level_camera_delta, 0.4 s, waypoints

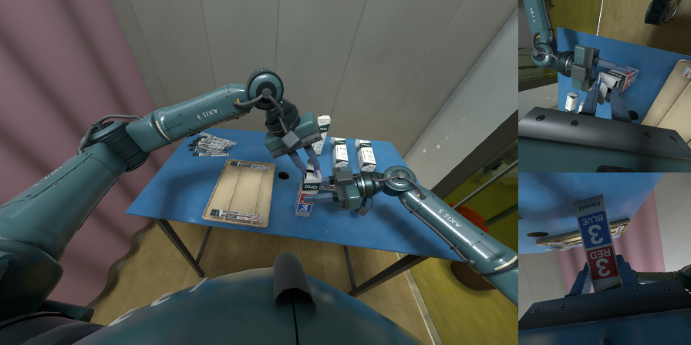R 136 377 312, -93 34 14, -15 0 -99, 42. L 123 283 314, 55 83 -8, -82 55 13, 22. Base. Camera 473, 0 70 72, 100 0 0

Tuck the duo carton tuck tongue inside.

R500501500500500500499 L490500502506500544500 B500500500
